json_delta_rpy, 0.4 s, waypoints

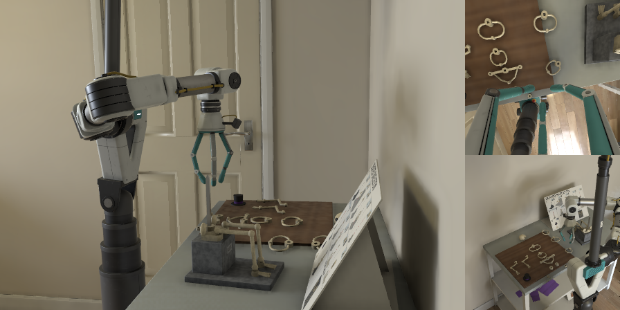R 418 -179 176, 0 -1 -100, -60 -80 1, 39, tips 0 -26 199, 22 13 200, -22 13 200. Camera 897 -1583 485, -28 95 -16, 96 28 -3

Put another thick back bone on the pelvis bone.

{"arm": {"position": {"x": -35.5, "y": 118.1, "z": -111.3}, "rotation": {"roll": 0.4, "pitch": 0.3, "yaw": 4.8}, "grip": 0.23, "thumb": {"thumb_x": 0.0, "thumb_y": -0.1, "thumb_z": 0.0}, "index": {"index_x": 0.2, "index_y": 0.6, "index_z": 0.1}, "middle": {"middle_x": 0.4, "middle_y": -0.4, "middle_z": -0.1}}}
